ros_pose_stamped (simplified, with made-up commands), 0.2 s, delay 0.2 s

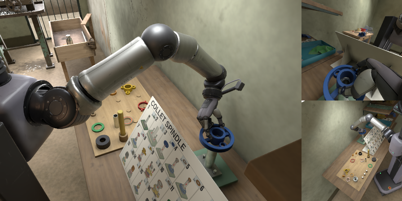R 221 -562 204, -39 -44 -81, -74 67 -1, 31, tips 13 7 105, 14 63 105, 6 38 52, -9 36 47. Base. Camera -295 -461 730, 76 17 -62, 21 -98 -1
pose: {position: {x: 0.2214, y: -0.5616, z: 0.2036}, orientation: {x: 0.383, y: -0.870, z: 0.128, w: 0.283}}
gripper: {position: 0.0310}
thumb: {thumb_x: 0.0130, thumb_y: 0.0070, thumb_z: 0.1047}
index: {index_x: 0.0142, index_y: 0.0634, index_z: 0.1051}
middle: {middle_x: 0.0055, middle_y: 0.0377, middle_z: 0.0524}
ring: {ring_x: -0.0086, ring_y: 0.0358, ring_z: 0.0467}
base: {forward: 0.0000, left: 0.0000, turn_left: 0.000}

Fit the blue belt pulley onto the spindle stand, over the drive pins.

pose: {position: {x: 0.2217, y: -0.5610, z: 0.1614}, orientation: {x: 0.383, y: -0.870, z: 0.128, w: 0.283}}
gripper: {position: 0.0160}
thumb: {thumb_x: 0.0170, thumb_y: 0.0360, thumb_z: 0.0997}
index: {index_x: 0.0164, index_y: 0.0362, index_z: 0.0960}
middle: {middle_x: 0.0055, middle_y: 0.0372, middle_z: 0.0531}
ring: {ring_x: -0.0086, ring_y: 0.0355, ring_z: 0.0474}
base: {forward: -0.0001, left: -0.0001, turn_left: 0.000}
